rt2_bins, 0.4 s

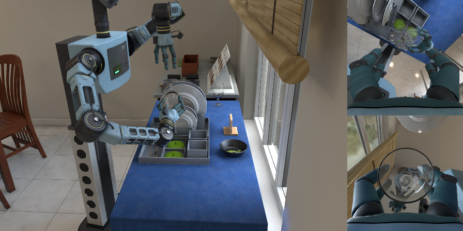R 378 -19 1052, -8 95 32, -97 0 -25, 61, tips 19 -37 131, 19 40 131, -19 40 131, -19 -39 131. L 345 -1 1230, 0 0 -100, 66 -75 0, 95, tips 19 56 131, 19 -55 131, -19 -55 131, -19 55 131. Base. Camera 785 -1265 1591, -28 86 -42, 96 29 -4

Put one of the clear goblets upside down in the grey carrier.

0 111 138 149 190 159 131 149 128 128 128 129 128 129 129 128 128 129 128 128 128 128 128 128 128 128 38 128 128 128 128 128 128 128 128 128 128 128 128 128 128 128
